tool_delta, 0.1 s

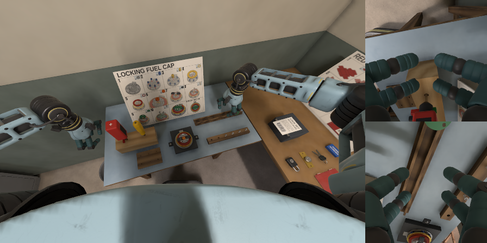R 233 539 386, -1 100 0, 62 0 -79, 42, tips 19 -29 130, 19 29 131, -19 30 131, -19 -30 131. L -381 518 211, 0 100 0, -9 0 100, 16, tips 19 16 109, 19 -16 109, -19 -16 109, -19 16 109. Base. Head 0 60. Camera 633, 0 87 50, 100 0 0

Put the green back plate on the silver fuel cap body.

R562516526500500531506t500496500i500502500m500502501r500499500 L500500500500500500499t500500500i500500500m500500500r500500500 B500500500
